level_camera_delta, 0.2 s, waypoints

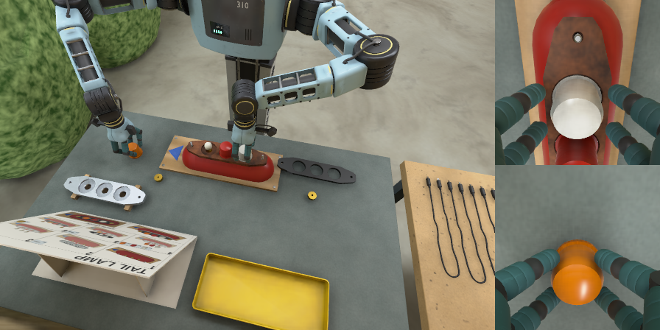R -403 714 517, 0 100 0, 21 0 98, 27, tips 19 -22 130, 19 21 131, -19 22 130, -19 -22 130. L -1 645 460, 0 100 0, -21 0 -98, 50, tips 19 32 131, 19 -34 131, -19 -35 131, -19 33 131. Base. Camera 1570, 1 85 53, 100 -1 0

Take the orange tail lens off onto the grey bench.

R500500500500500500513t499493500i500508500m500508500r500493500 L500500500500500500478t500488500i500512500m500512500r500488500 B500500500
